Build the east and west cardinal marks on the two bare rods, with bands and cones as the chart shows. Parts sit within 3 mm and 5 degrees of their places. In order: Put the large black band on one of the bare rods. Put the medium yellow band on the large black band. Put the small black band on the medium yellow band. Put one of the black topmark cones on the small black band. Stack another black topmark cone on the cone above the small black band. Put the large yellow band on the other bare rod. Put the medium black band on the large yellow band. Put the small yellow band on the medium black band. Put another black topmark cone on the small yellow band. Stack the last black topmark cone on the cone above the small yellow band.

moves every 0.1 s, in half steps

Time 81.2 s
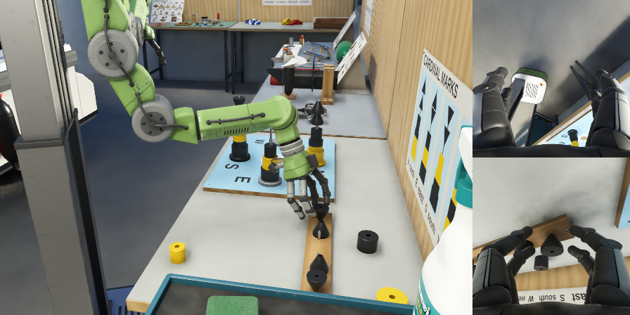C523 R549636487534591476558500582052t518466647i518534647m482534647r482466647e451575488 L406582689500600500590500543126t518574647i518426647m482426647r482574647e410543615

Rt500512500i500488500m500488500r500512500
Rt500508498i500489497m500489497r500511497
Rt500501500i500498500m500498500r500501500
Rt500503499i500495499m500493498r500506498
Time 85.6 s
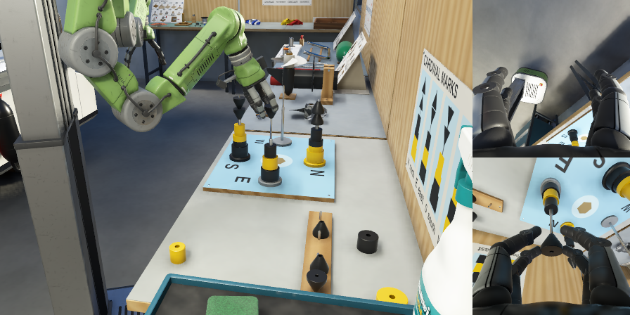C523 R520586536540591512471500596027t518478646i518522647m482524647r482476647e441571491 L406582689500600500590500543126t518574647i518426647m482426647r482574647e410542615

R498554498
R498556498
R498548498m500481494r500518495
R498536498
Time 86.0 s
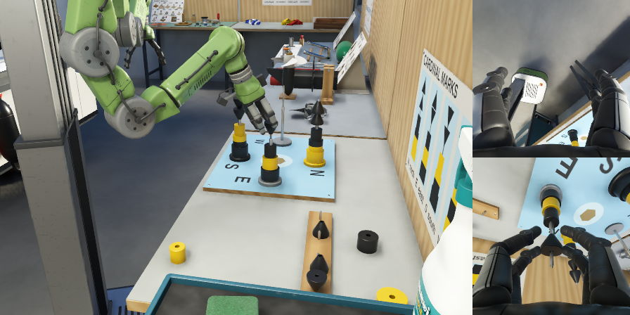C523 R520598536540591512471500596027t518478646i518522647m482524647r482476647e437574488 L406582689500600500590500543126t518574647i518426647m482426647r482574647e410542615

R498522498r500519494
Rm500481494
Rm500480494
hold
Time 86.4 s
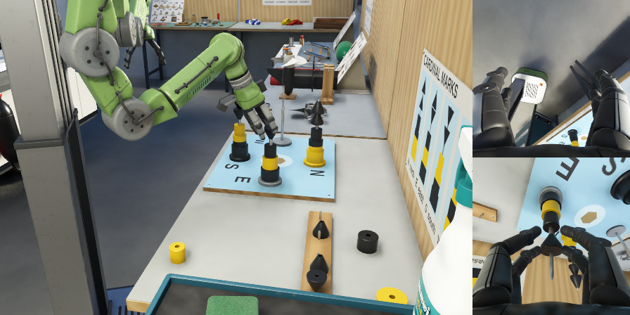C523 R520601536540591512471500596027t518478646i518522647m482523647r482476647e436574488 L406582689500600500590500543126t518574647i518426647m482426647r482574647e410542615

Rm500480493r500520493
Rt500497501i500503501m500501500r500499500
Rt500485504i500515503m500513503r500487503
Rt500466505i500534504m500531504r500469504
Rt500459501i500544500m500540501r500460501
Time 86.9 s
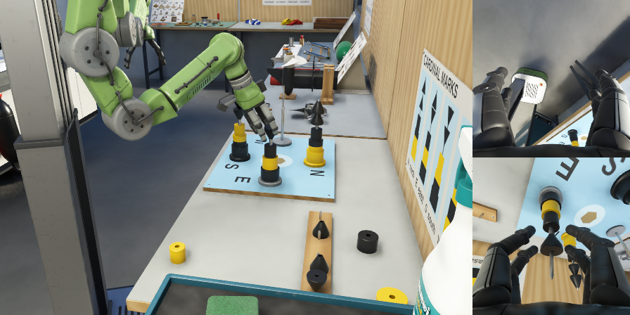C523 R520601536540591512471500596059t518462651i518536650m482536650r482463650e436574488 L406582689500600500590500543126t518574647i518426647m482426647r482574647e410542615

Rt500466496i500537496m500538496r500463496
Rt500479495i500522495m500523495
hold
hold
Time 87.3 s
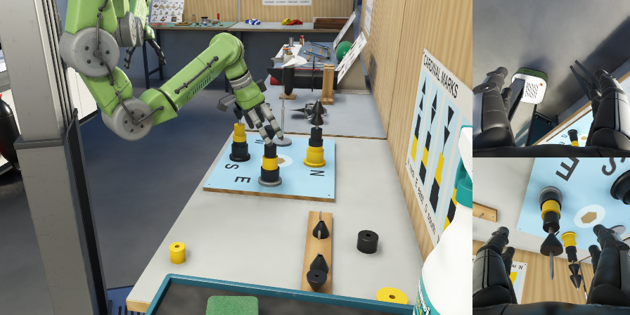C523 R520601536540591512471500596126t518426647i518573647m482573647r482427647e436574488 L406582689500600500590500543126t518574647i518426647m482426647r482574647e410542615

hold
R479490492t500511500i500494500m500495500r500505500
R460482484t500513500i500488500m500489500r500511500
R451484469500504504500t500511499i500488500m500488500r500512500
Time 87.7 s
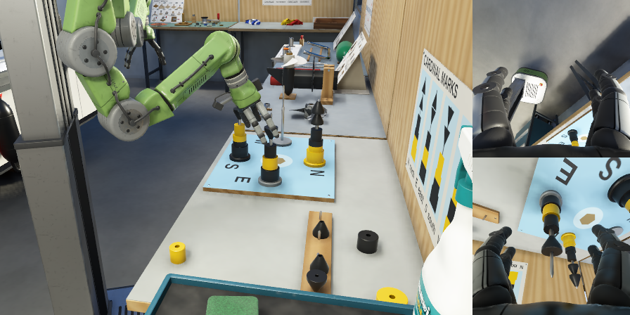C523 R516599535541591512471500596117t518435647i518567647m482568647r482432647e433574486 L406582689500600500590500543126t518574647i518426647m482426647r482574647e410542615

R451496453497506508500t500507499i500489499m500489499r500511499
R461514431497508512500t500506500i500489500m500489500r500511500
R477530415497510514500t500505500i500488500m500489500r500511500
R502538410496512516500t500505500i500487500m500488500r500512500
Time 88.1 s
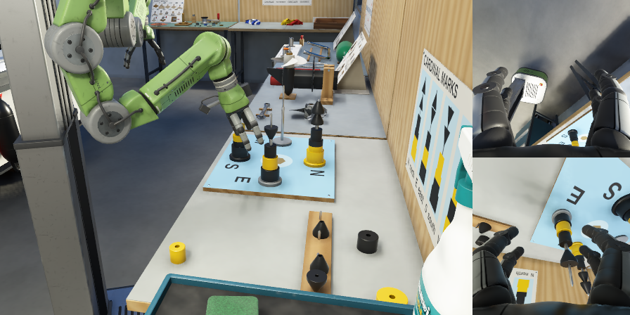C523 R507601521534594509476500597094t518443647i518553647m482553647r482447647e425573480 L406582689500600500590500543126t518574647i518426647m482426647r482574647e410542615

R524540410496516516500t500506500i500488496m500488497r500512497
R545538416496518516500t500508500i500488490m500488492r500512492
R560538424496520516500t500509500i500489486m500487486r500513486
R568536427496520516500t500509497i500496493m500496493r500505493
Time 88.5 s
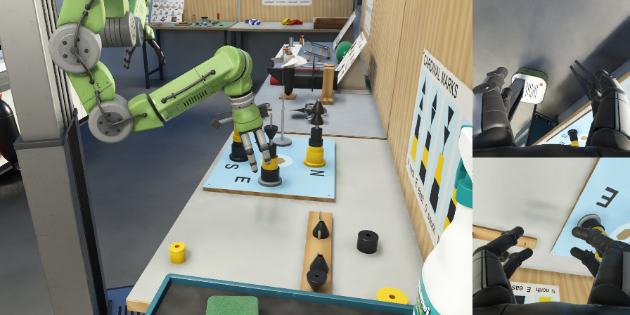C523 R515610504523597504488499599068t518452647i518536637m482537639r482463639e430574484 L406582689500600500590500543126t518574647i518426647m482426647r482574647e410542615

R570536429496520516500t500509493i500497495m500497494r500503494
R572536429499520514500t500509490m500499497r500501497
R570536429499520514500t500506492
R568536429499520514500t500504494
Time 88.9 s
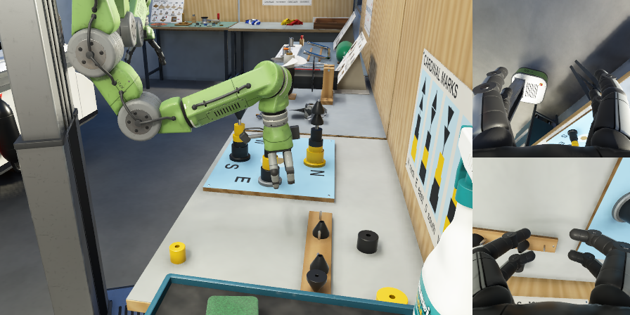C523 R530618489512599500503499600053t518464637i518533633m482533633r482467633e448573485 L406582689500600500590500543126t518574647i518426647m482426647r482574647e410542615

R566536429501522514500t500503495
R562534426501520512500t500503501i500495498m500495498r500505498
R556528430501518510500t500499502i500500499m500500499r500500499
R542520442499516506500t500500499i500499500m500499500r500501500
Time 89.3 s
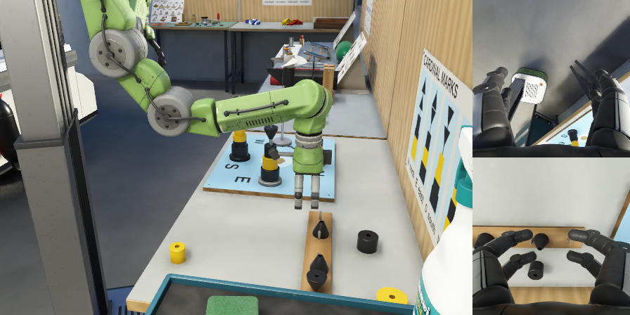C523 R543626474501600501518499598048t518467636i518530631m482531631r482469631e466569481 L406582689500600500590500543126t518574647i518426647m482426647r482574647e410542615

R529514457500512502500i500503501m500502501r500498501
R514506477t500501497
Ri500501500
Rr500499500
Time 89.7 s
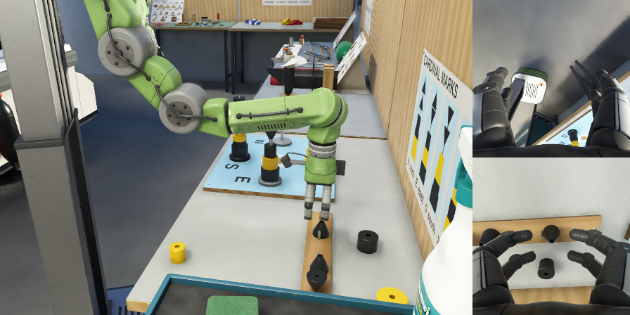C523 R547628468500600501523499597050t518467632i518533632m482532632r482468632e471567479 L406582689500600500590500543126t518574647i518426647m482426647r482574647e410542615

hold
hold
R500500498
R504510496t500501500i500498500m500499500r500502500
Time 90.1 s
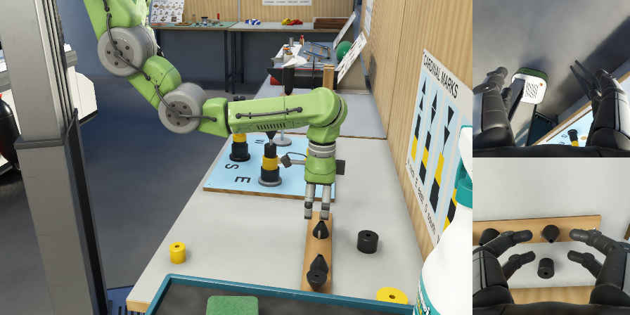C523 R548628469500600500523500597050t518467632i518533632m482532632r482467632e471567479 L406582689500600500590500543126t518574647i518426647m482426647r482574647e410542615

R513526493t500505498i500493498m500493498r500507498
R515542494t500501499i500498499m500498499r500502499
R510556497t500504499i500493498m500493498r500507498
R504558498t500499500i500502500m500502500r500498500
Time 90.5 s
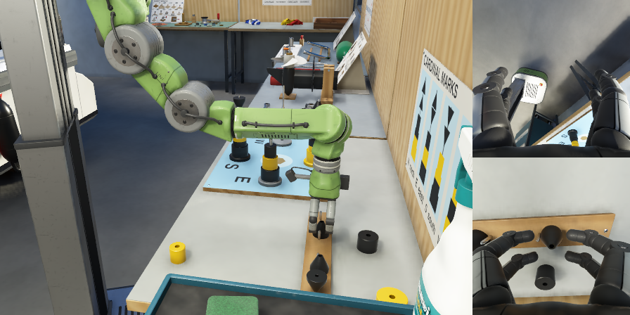C523 R550639468499600500523500597040t518471631i518527630m482527630r482473630e475566478 L406582689500600500590500543126t518574647i518426647m482426647r482574647e410542615

R500544498i500503500
R498526500m500504500
hold
R498502500
